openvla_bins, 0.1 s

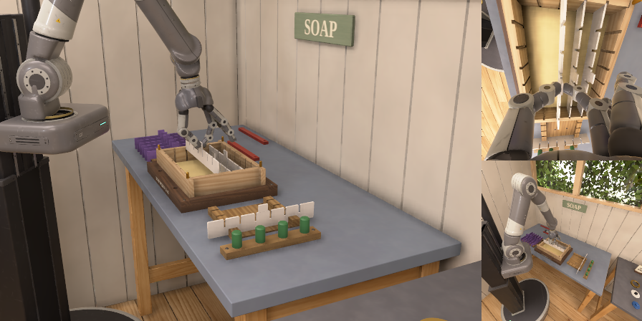R -125 -60 1581, 13 92 36, 91 -26 34, 0, tips 0 -12 175, 30 107 171, 0 9 178, -30 95 176. Base. Camera 575, -2 -95 -31

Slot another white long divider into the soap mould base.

127 133 130 127 128 127 1 128 128 128 128 128 128 128 128 128 128 128 128 128 128 128
